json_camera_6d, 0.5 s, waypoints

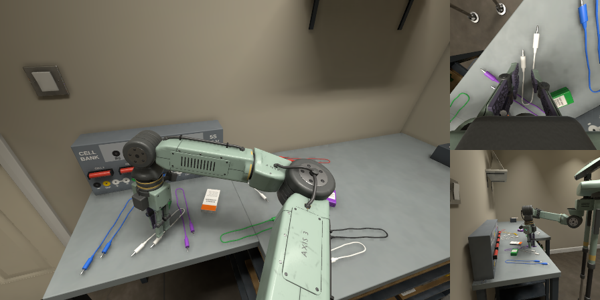R -192 215 538, -4 89 46, -88 -25 41, 24. Base. Camera 518, 0 -85 -53
{"arm": {"position": [-0.192, 0.215, 0.538], "rotation": [-0.482, 0.385, -0.787, -0.875, -0.254, 0.412], "gripper": 0.024}, "base": [0.000, 0.000, 0.000]}

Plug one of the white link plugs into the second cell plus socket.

{"arm": {"position": [-0.189, 0.246, 0.551], "rotation": [-0.452, 0.394, -0.800, -0.891, -0.238, 0.386], "gripper": 0.023}, "base": [0.000, 0.000, 0.000]}
